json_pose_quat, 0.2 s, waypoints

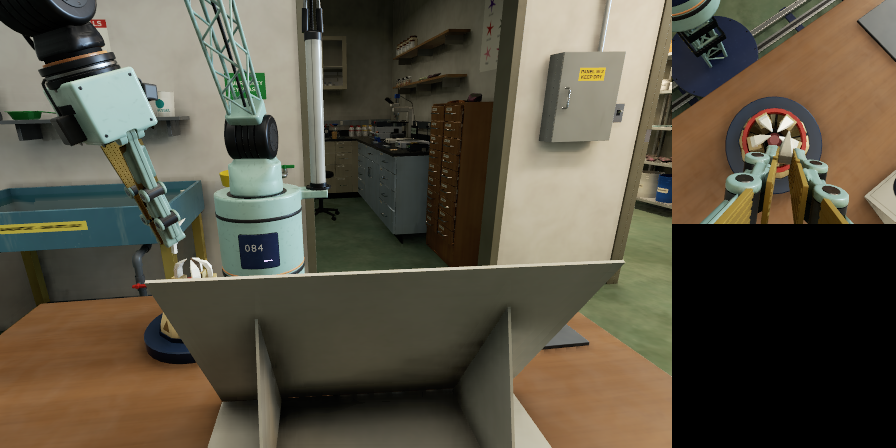R 656 -99 219, -19 23 -95, 74 67 1, 13. Camera 1265 103 399, -95 12 -29, 13 99 -2
{"arm": {"position": [0.656, -0.099, 0.219], "rotation": [0.135, -0.398, -0.905, -0.066], "gripper": 0.013}}

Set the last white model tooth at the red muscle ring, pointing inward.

{"arm": {"position": [0.657, -0.115, 0.186], "rotation": [0.156, -0.382, -0.908, -0.070], "gripper": 0.000}}
